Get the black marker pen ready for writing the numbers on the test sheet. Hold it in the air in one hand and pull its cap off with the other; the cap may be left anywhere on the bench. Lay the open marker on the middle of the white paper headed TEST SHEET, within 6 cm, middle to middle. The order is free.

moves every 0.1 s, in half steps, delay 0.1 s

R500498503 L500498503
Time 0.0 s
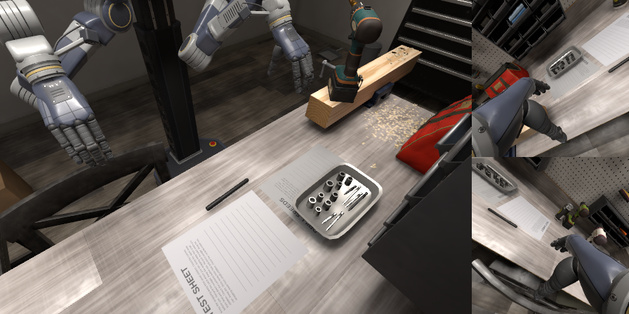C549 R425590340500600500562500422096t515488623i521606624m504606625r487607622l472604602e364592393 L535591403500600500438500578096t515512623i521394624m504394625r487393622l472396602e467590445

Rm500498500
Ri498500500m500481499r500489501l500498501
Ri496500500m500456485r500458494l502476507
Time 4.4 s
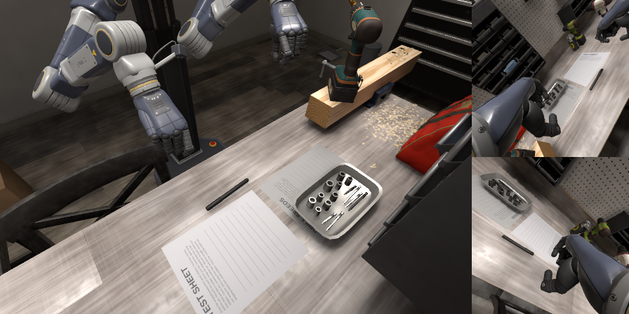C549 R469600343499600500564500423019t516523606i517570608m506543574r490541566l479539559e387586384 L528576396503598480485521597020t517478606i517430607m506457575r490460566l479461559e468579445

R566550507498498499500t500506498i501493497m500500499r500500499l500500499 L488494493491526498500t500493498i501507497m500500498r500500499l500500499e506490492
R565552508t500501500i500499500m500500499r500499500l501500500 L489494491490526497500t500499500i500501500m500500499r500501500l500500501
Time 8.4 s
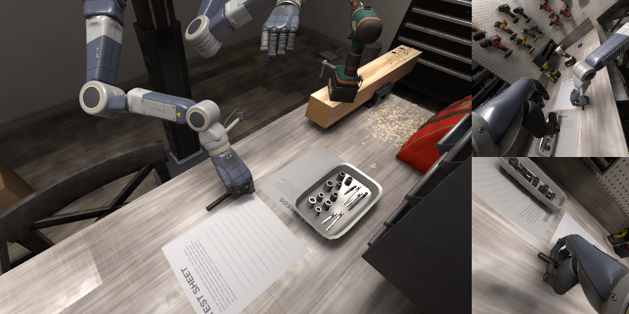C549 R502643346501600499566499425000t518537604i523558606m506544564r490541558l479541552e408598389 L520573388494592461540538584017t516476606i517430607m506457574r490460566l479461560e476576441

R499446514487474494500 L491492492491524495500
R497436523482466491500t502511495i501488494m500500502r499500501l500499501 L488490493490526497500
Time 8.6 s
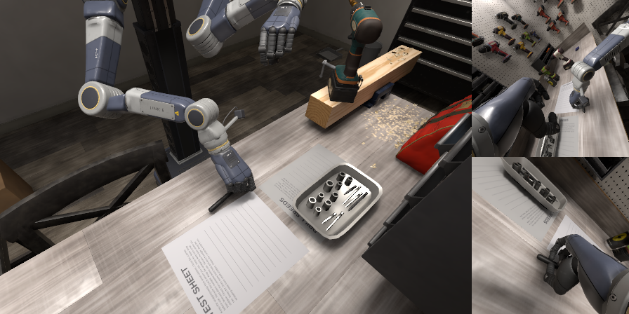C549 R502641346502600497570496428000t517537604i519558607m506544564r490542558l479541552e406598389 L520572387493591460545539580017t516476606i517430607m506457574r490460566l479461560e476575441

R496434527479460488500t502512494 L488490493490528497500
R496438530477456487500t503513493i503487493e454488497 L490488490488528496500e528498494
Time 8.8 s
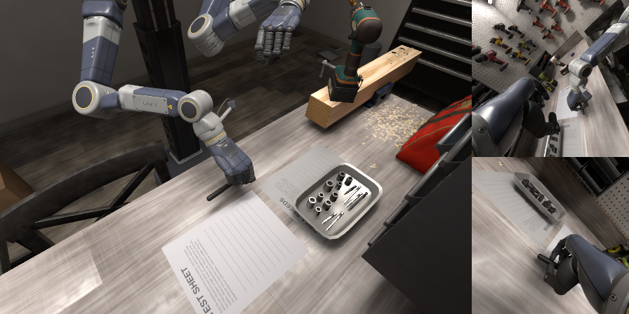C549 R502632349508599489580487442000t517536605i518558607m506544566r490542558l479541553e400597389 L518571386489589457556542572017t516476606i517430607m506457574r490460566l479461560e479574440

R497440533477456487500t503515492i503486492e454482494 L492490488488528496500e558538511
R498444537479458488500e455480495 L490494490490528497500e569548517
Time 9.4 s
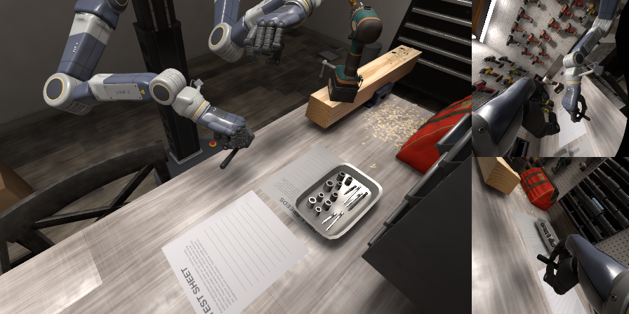C549 R502613360532591473594465493000t517536606i519557607m506544566r490541558l478540553e384590387 L514568381478585452577545545017t516476606i517430607m506457574r490460566l479461560e496581442

R495454547479456488500t503518489i503483489l500501499 L490494490490528497500e537496502
R497454549479456488500 L490494490488528496500e536492500
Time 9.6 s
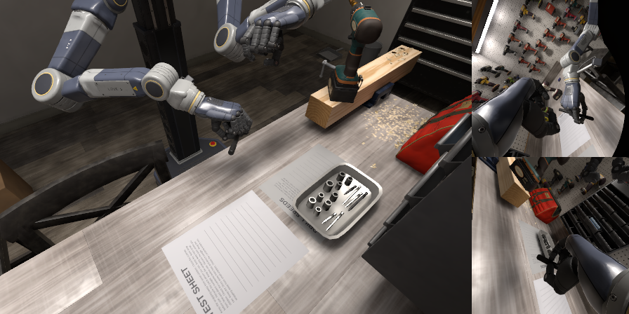C549 R502609364539588471592462508000t517537606i519558607m506544565r490542558l478541553e382587386 L512568380475584451581545537017t516476606i517430607m506457574r490460566l479461560e498581443

R497454552477456487500t503518488i503482487m500500499 L489494488488528496500e533488501
R497456552477456487500 L487498487488528496500e531486499
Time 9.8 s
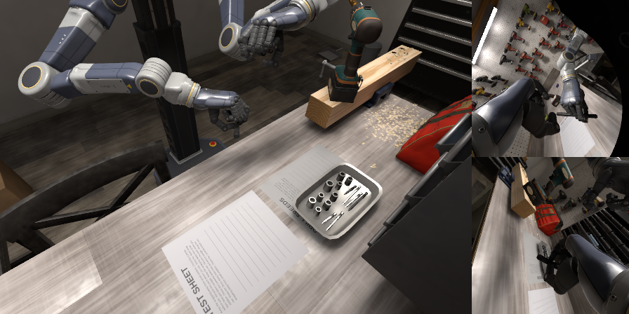C549 R501604369547583471588459526000t517537606i519558608m506544565r490542558l478542552e379583385 L511567378471582451585545526017t516476606i517430607m506457574r490460566l479461560e502580443

R496460550479456488500t503520487i504481486r500500499 L489502488490528497500e530484498
R497464549479460488500 L490504490491526498500e527484498
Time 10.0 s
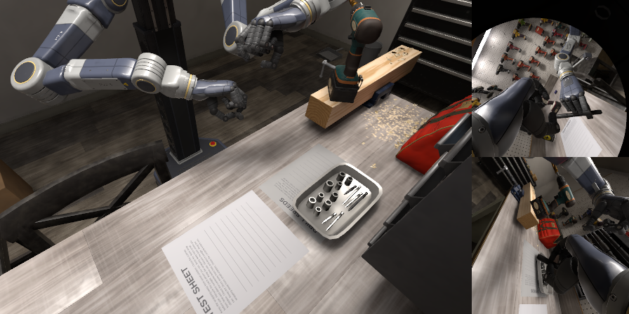C549 R501598376558577473577458548000t517537606i519558608m506544564r490542558l478542552e377581385 L509567376466580451589544511017t516476606i517430607m506457574r490460566l479461560e506578443

R497468546480464489500 L492504491491522498500e524484499
R498476537485472493500t504521486i505480485m500501499r500501499l501500499 L494506495493518497500e520488501
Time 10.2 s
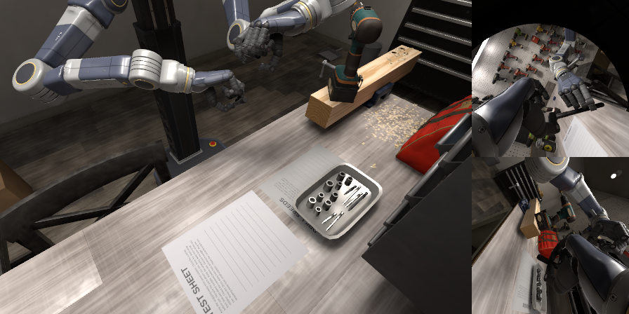C549 R501594381565572476568460562000t517537606i519558608m506544564r490542557l478542552e378583386 L508567375462579452590544501017t516476606i517430607m506457574r490460566l479461560e509576442

R499484527491480495500 L497506500494512498500e514492501
R500490516495490496500 L499502502
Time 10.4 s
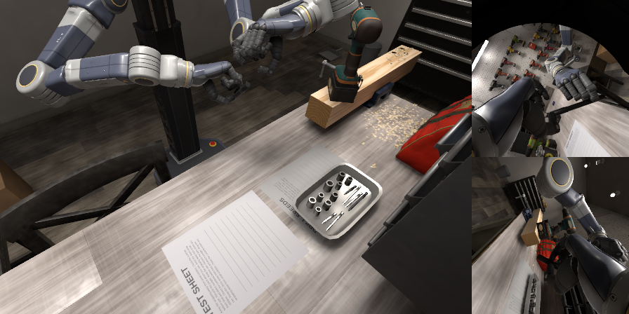C549 R501592384568570479562461568000t517537606i519558608m506545564r490542557l478542552e378583386 L507568374460579453590543496017t516476606i517430607m506457574r490460566l479461560e510576442

hold
hold
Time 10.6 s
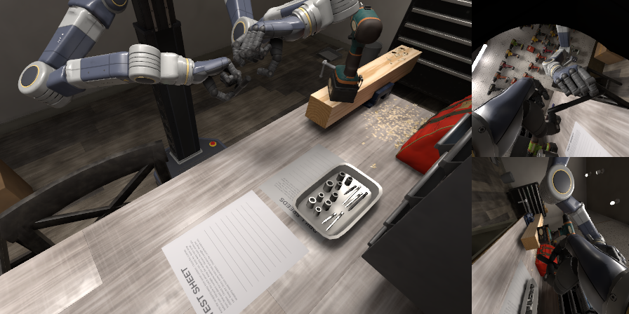C549 R501591386570569480558462572000t517537606i518558608m506545563r490543556l478542551e378584386 L507568374459578453590543493017t516476606i517430607m506457574r490460566l479461560e510575443

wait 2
R500500503
hold
R500500503
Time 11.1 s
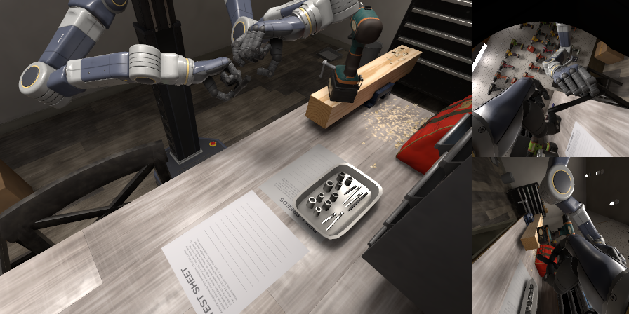C549 R501591386570569480558461572000t517537606i518557608m506545563r490543556l478542551e379584386 L507568374459578452590543493017t516476606i517430607m506457574r490460566l479461560e510575443

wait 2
L493512499497502497500e506510505
L484526495494504495500e507520511
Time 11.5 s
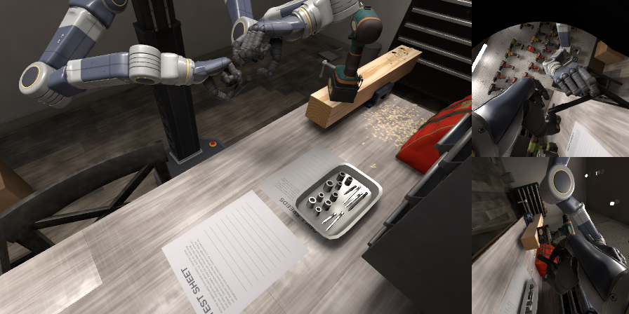C549 R501591386570569480558461572000t517537606i518557608m506545563r490543556l478542551e379584386 L507568374459578452590543493017t516476606i517430607m506457574r490460566l479461560e510575443

L483528492492504494500e502518510
L486524492494502495500
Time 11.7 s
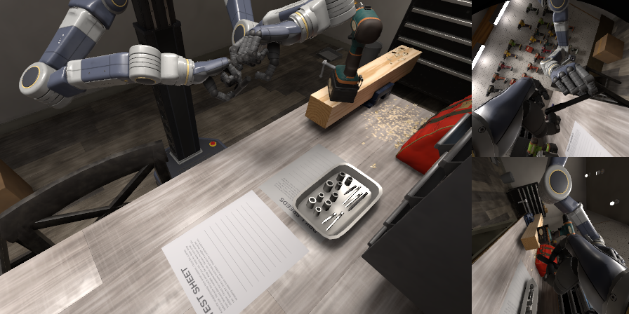C549 R501591386570569480558461572000t517537606i518557608m506545563r490543556l478542551e379584386 L505571373460578451591541491017t516476606i517430607m506457574r490460566l479461560e511578444

L488520493
L491514495
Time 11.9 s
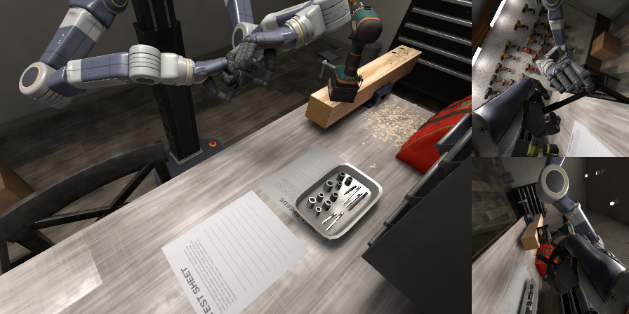C549 R501591386570569480558461572000t517537606i518557608m506545563r490543556l478542551e379584386 L504574371461577450592539489017t516476606i517430607m506457574r490460566l479461560e510579444

hold
hold
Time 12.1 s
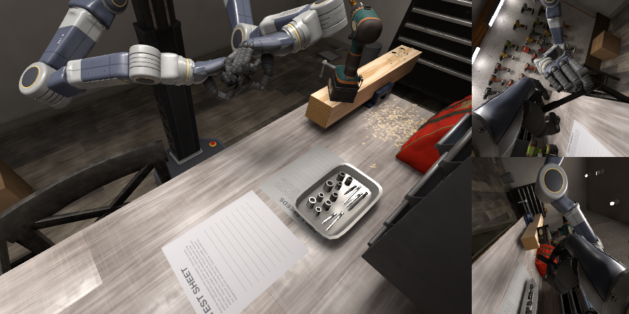C549 R501591386570569480558461572000t517537606i518557608m506545563r490543556l478542551e379584386 L503576370461577450592539489017t516476606i517430607m506457574r490460566l479461560e510580445

Lt501496500i500504500
Lt501495500i500505500
hold
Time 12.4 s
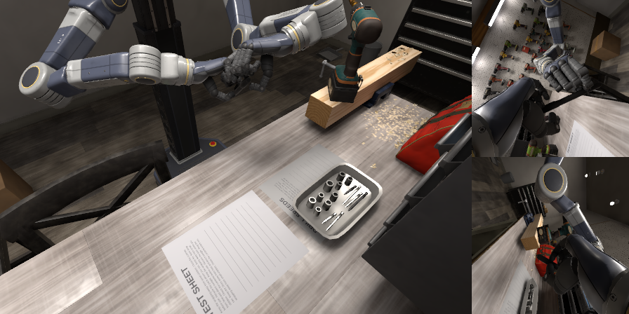C549 R501591386570569480558461572000t517537606i518557607m506545563r490543556l478542551e379584386 L503576370462577450592539489016t517475606i517431607m506457574r490460566l479461560e510580445

Li500505500
Li500505500
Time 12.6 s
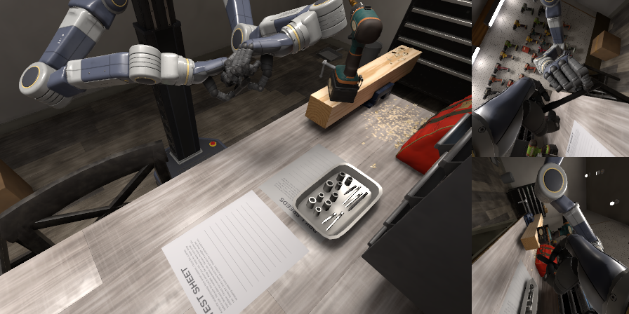C549 R501591386570569480558461572000t517537606i518557607m506545563r490543556l478542551e379584386 L503576370462577450592539489011t517472606i517435608m506457574r490460566l479461560e510580445

Lt500499500i501505500
Lt500497500i501505500
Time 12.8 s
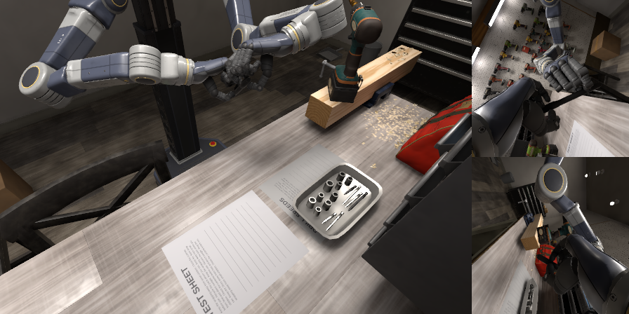C549 R501591386570569480558461572000t517537606i518557607m506545563r490543556l478542551e379584386 L503576370462577450592539489009t517471606i518437608m506457574r490460566l479461560e510580445

Lt500496500i501505500
Lt500496500i500505500
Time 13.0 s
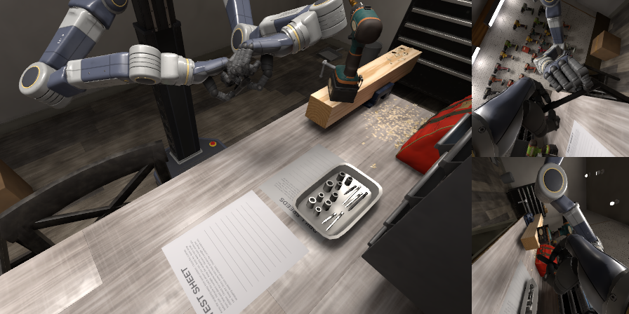C549 R501591386570569480558461572000t517537606i518557607m506545563r490543556l478542551e379584386 L503576370462577450592539489006t517470606i518440608m506457574r490460566l479461560e510580445

Lt500496500i500505500
Lt500497498i500504498
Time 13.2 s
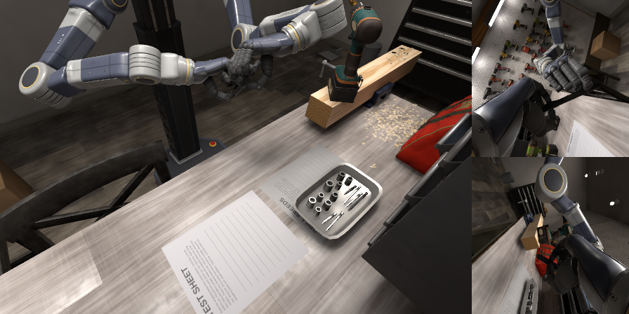C549 R501591386570569480558461572000t517537606i518557607m506545563r490543556l478542551e379584386 L503576370462577450592539489003t517468607i519443608m506457574r490460566l479461560e510580445

Lt502489493i503511492m500500497r500499498l500500498
Lt503481487i504518486r500500497
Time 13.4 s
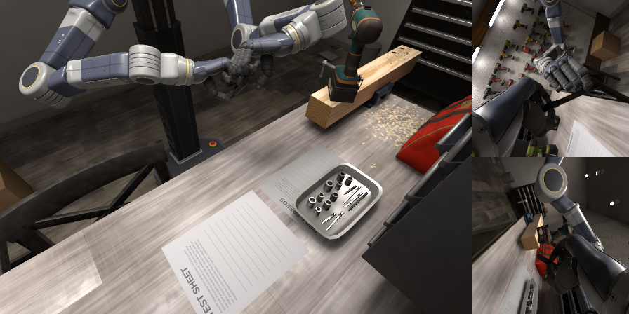C549 R501591386570569480558461572000t517537606i518557607m506545563r490543556l478542551e379584386 L503576370461577450592539489002t517467607i519444608m506457574r490460566l479461560e510580445

Lt503479487i503519486m500500497r500500497l501500497
R500498503499500502500 Lt502478487i500520486m500500497r500500497
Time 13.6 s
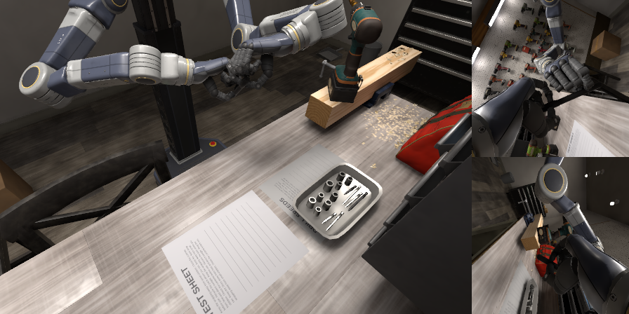C549 R501591386570569481558461572000t517537606i518557607m506545563r490543556l478542551e379584386 L503576370461577450592539489000t519466605i524445607m506456572r490460565l479461558e510580444

Li503521485m500500497r500500497l501499497
Li504520486m500500497r500500497
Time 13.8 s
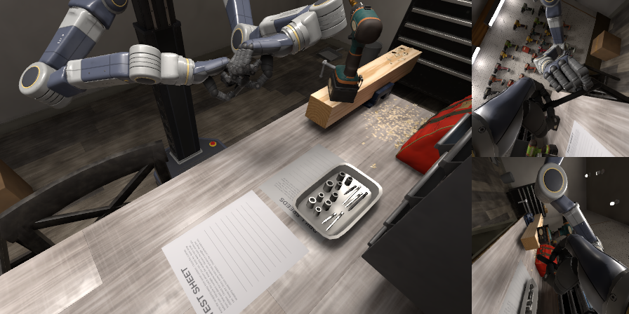C549 R501591386570569480558462572000t517537606i519557607m506545563r490543556l478542551e379584386 L503576370461577450592539489000t518465605i519445607m506457571r490460563l479461557e510580445

Lm500500497r500500497l500500498
Lm500500497r500499497l500500498
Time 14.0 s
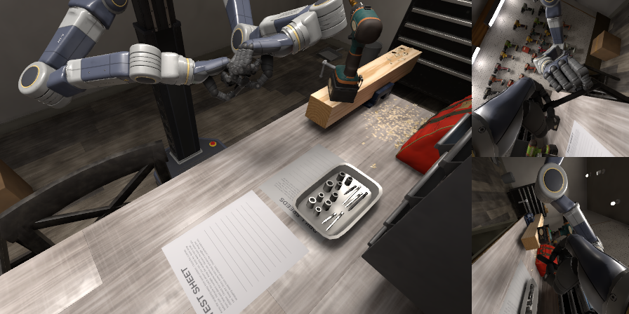C549 R501591386570569480558462572000t517536606i519557607m506545563r490543556l478542551e379584386 L503576370461577450592539489000t518465605i519445607m506456569r490460561l479460555e510580445

hold
R499502504 L501494498i504521485m500500497r500499498l500499498
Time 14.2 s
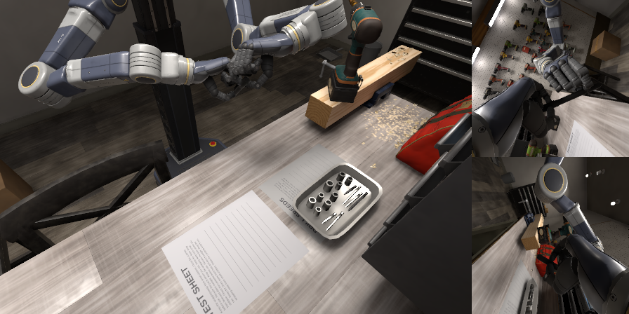C549 R501591386570569480558462572000t517536606i519557607m506545563r490543556l478542551e379584386 L503576370461577450592539489000t518465605i519445607m506456567r490460559l479460554e510580445

R498504506t503522484i505480485m500500499 L504490495
R497508510 L505484491
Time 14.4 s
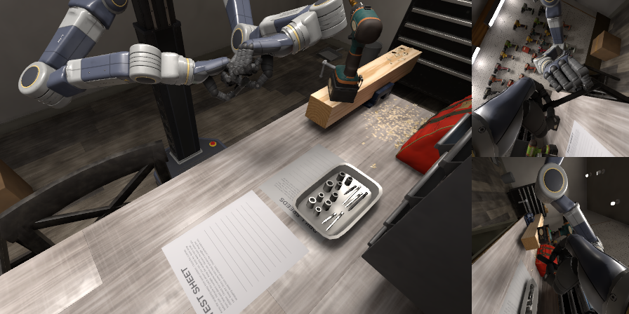C549 R501591385570569480558462572000t517536606i519557607m506545563r490543556l478542551e379584386 L503576370461578450592539489000t518465605i519445608m506456565r490459558l479460553e510580444

R498508512 L506480489i504521484m500499499r500499499l500499499
R497506510 L505482491
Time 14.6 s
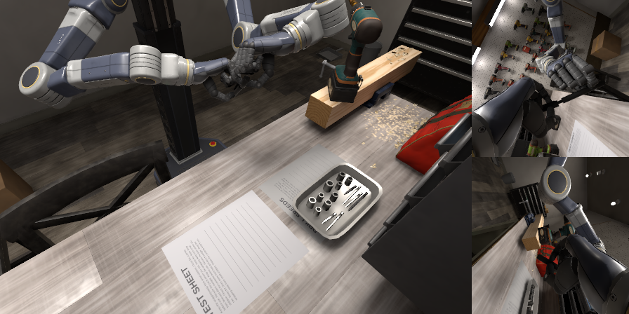C549 R501592386569569480558462572000t517537606i519557607m506545563r490543556l478542551e378585386 L503574369461577450592539489000t517464605i519445608m506456564r490459558l479459552e511578444

R498504509 L505486494
L503492497m500499499r499499499
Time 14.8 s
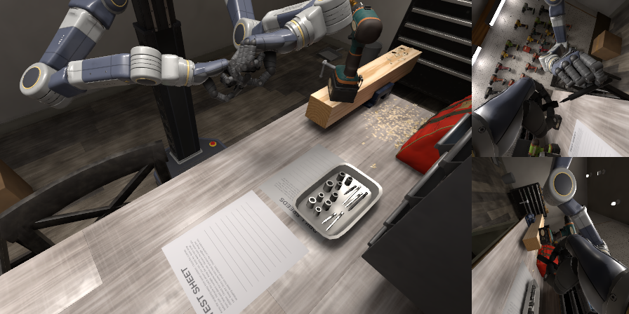C549 R501593387569569480558462572000t517537606i519557607m506545562r490543556l478542551e378585387 L504573367461577450592539489000t517464605i519445608m506456563r490459557l478459552e512575443

hold
hold
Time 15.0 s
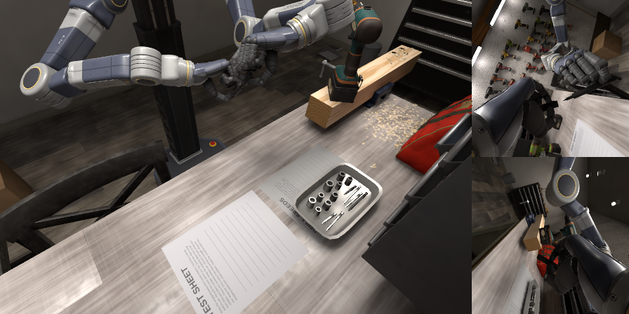C549 R500593388570569480558462572000t517537606i519557607m506545562r490543556l478542551e378586387 L504572366461578450592539489000t517464605i519445608m506455563r490458556l478458551e512574442

hold
R490506487504504501500t502519487i504482487 L511506506500498500500t503482490i504518486r500499499l500500499
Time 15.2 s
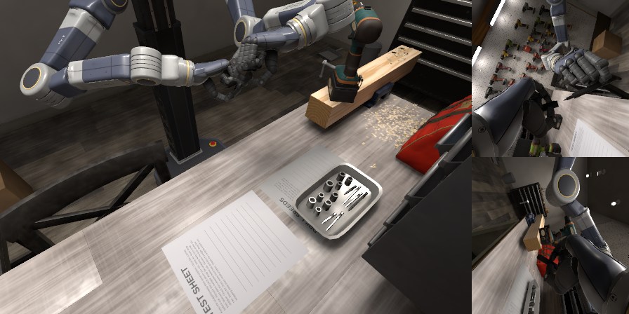C549 R501593388570569480558462572000t517537606i519557607m506545562r490543556l478542551e378586387 L504572366462577450592539489000t517464605i519445608m506455562r490458556l478458551e512574442

R482514465509512502500t502517489i504484489 L522514508503496500500t503484492i503517488
R484520449515522504500t501515490i503485490 L527528508510490500500t503486493i503515489
